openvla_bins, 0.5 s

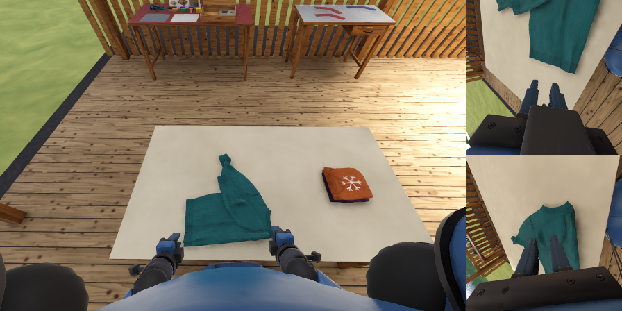R 157 286 679, -4 -4 100, 4 100 4, 24. L -206 306 666, -3 -4 100, 5 100 4, 23. Base. Head -3 54. Camera 910, 0 -58 -81

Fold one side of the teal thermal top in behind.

133 114 139 116 129 127 75 138 108 144 116 129 127 77 128 128 128 128 128
